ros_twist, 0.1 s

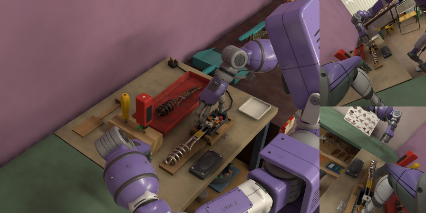R 456 -51 949, 0 0 -100, 9 100 0, 92, tips 15 -6 124, 23 100 126, 6 102 125, -10 40 66. L 435 324 984, 1 0 -100, -23 97 0, 66, tips 15 8 124, 16 -102 125, 6 -43 74, -10 -40 66. Base. Camera -154 909 1926, 51 -57 -64, -74 -68 2

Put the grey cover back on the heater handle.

right_twist: {linear: {x: -0.044, y: 0.063, z: 0.000}, angular: {x: 0.00, y: 0.00, z: 0.93}}
right_gripper: {position: 0.080}
right_thumb: {thumb_x: 0.000, thumb_y: 0.000, thumb_z: 0.000}
right_index: {index_x: 0.000, index_y: 0.000, index_z: 0.000}
right_middle: {middle_x: 0.000, middle_y: 0.000, middle_z: 0.000}
right_ring: {ring_x: 0.000, ring_y: 0.000, ring_z: 0.000}
left_twist: {linear: {x: 0.000, y: 0.000, z: 0.000}, angular: {x: 0.00, y: 0.00, z: 0.00}}
left_gripper: {position: 0.066}
left_thumb: {thumb_x: 0.000, thumb_y: 0.000, thumb_z: 0.000}
left_index: {index_x: 0.000, index_y: 0.000, index_z: 0.000}
left_middle: {middle_x: 0.000, middle_y: 0.000, middle_z: 0.000}
left_ring: {ring_x: 0.000, ring_y: 0.000, ring_z: 0.000}
cmd_vel: {linear: {x: 0.000, y: 0.000}, angular: {z: 0.00}}
